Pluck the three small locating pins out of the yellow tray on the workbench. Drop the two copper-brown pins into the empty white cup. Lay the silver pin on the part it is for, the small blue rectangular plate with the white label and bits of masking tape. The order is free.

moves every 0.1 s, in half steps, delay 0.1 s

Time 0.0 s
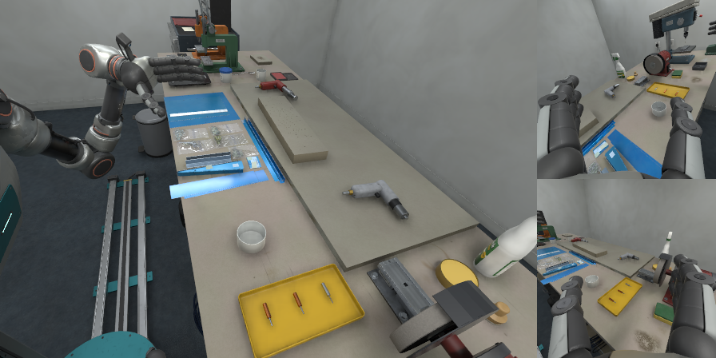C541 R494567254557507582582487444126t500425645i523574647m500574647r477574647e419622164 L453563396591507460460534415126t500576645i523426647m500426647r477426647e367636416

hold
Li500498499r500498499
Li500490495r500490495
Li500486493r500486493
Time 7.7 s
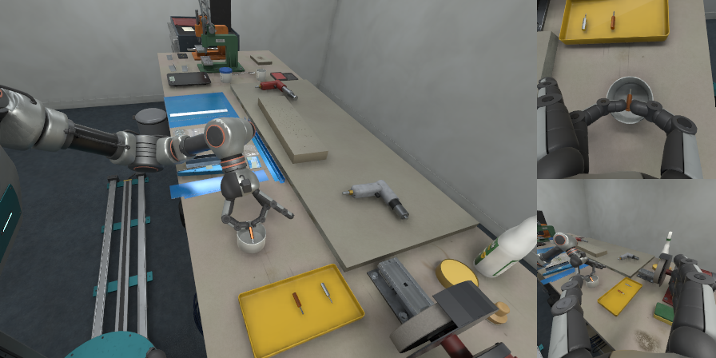C541 R494568254557507582582487444126t500425645i523574647m500574647r477574647e419622164 L499627348532579448407516467004t500514629i523404635m500492630r477404635e416623410

L513488485t500510500i500495496m500488500r500495496
L531482466499502499500t500507500i500496497r500496497
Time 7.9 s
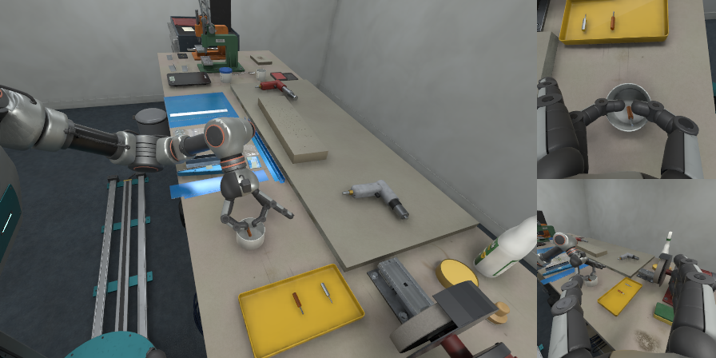C541 R494567254557507582582487444126t500425645i523574647m500574647r477574647e419622164 L499627348532579448407516467010t500516629i523404635m500489631r477404635e416623410

L548486447499508499500
L561496431499512499500t500501500i500496496r500496496e561486442
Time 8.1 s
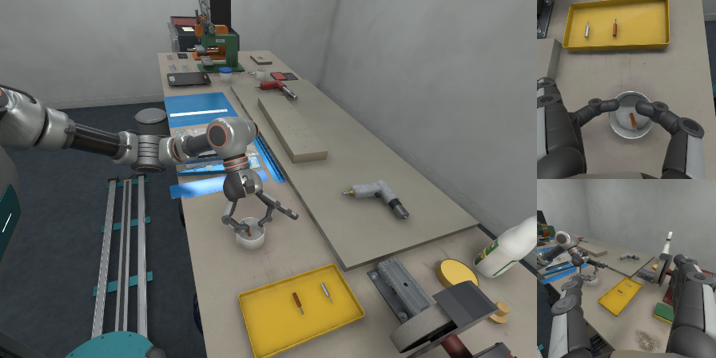C541 R494567254557507582582487444126t500425645i523574647m500574647r477574647e419622164 L502625344532579447407516468023t500522629i523402633m500481631r477402633e420621407

L567504423497516497500e563484432
L566508421497516497500e560480432
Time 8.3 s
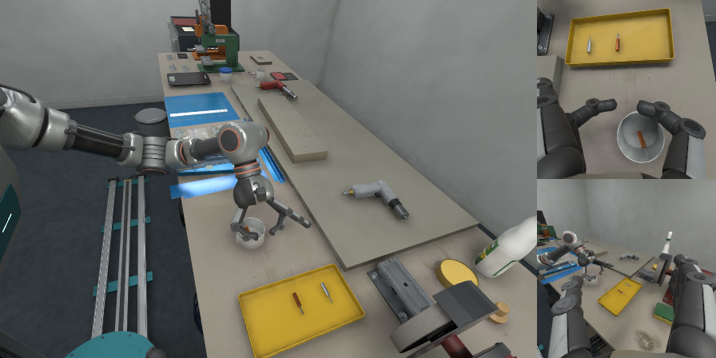C541 R494567254557507582582487444126t500425645i523574647m500574647r477574647e419622164 L509624337529578445405516472026t500523628i523400632m500479631r477400632e427620401

L560514427497516497500e551480435
L551518432497518497500
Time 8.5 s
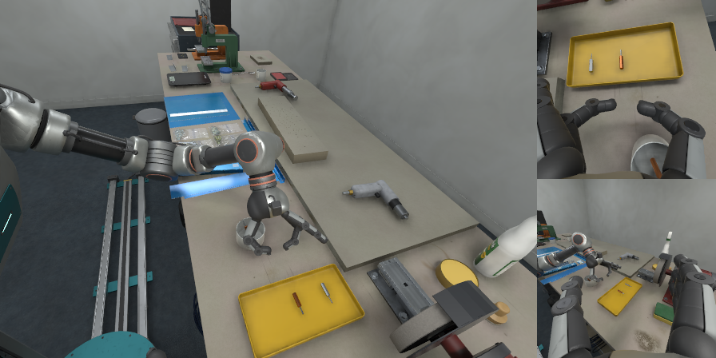C541 R494568254557507582582487444126t500425645i523574647m500574647r477574647e419622164 L516625328526578442404517479026t500523629i523398630m500479631r477398630e434617394

L536522448497516497500
L523522463497514497500
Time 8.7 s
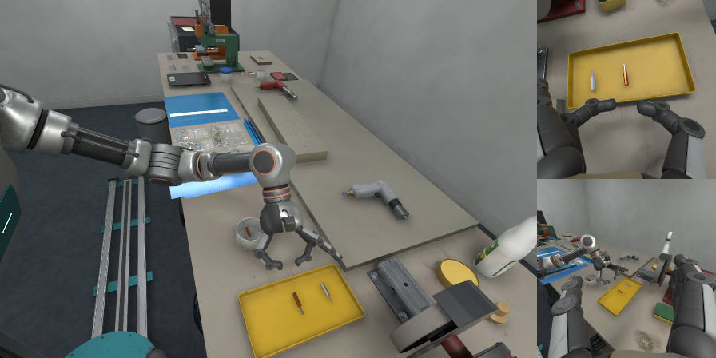C541 R494567254557507582582487444126t500425645i523574647m500574647r477574647e419622164 L522627320522577440402517485026t500523629i523398629m500479631r477398629e439615387

L510514482
L501504496499502499500
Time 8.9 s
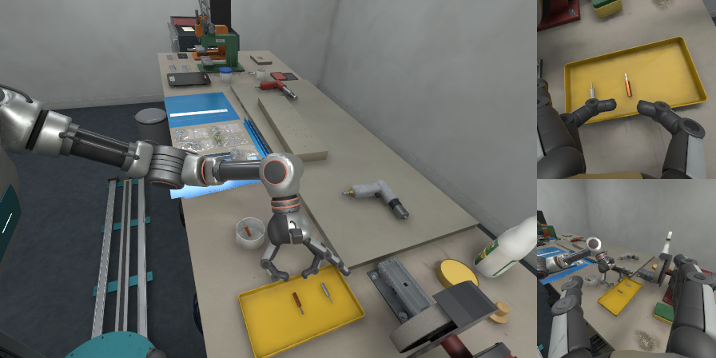C541 R494568254557507582582487444126t500425645i523574647m500574647r477574647e419622164 L525630316519576438402517491026t500523629i523398629m500479631r477398629e441613383

hold
hold
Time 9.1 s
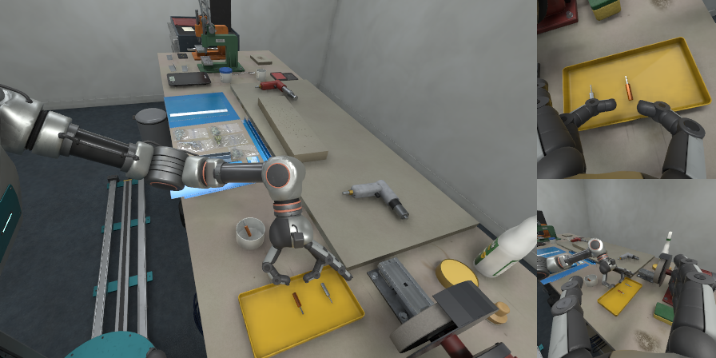C541 R494568254557507582582487444126t500425645i523574647m500574647r477574647e419622164 L525630315519576437402517492026t500523629i523398629m500479631r477398629e441613382

L503518486500498500500t500496500m500503500
L504534473500494500500t500494500m500505500
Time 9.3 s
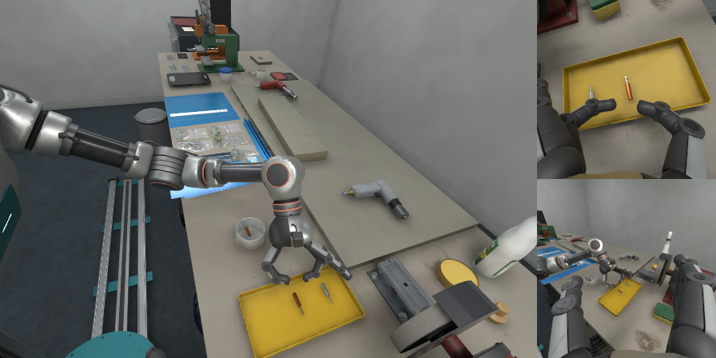C541 R494567254557507582582487444126t500425645i523574647m500574647r477574647e419622164 L525630315519576437402518492026t500523629i523398629m500479631r477398629e441613382

L504534476m500505500
L502526484500496500500t500496500m500505500
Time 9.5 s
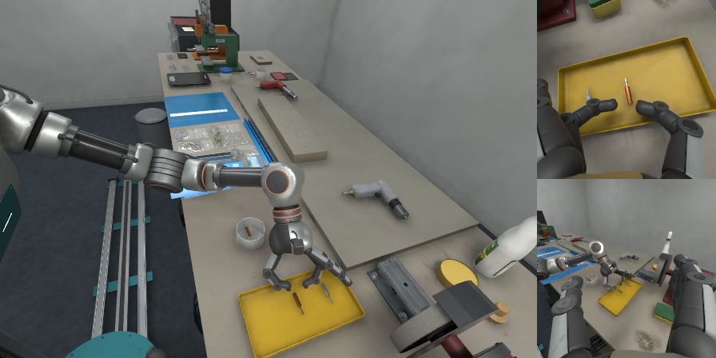C541 R494568254557507582582487444126t500425645i523574647m500574647r477574647e419622164 L525634312520576438402518490021t500520629i523398629m500481631r477398629e441615381

L500518494t500497500m500505500
L499510499m500505500
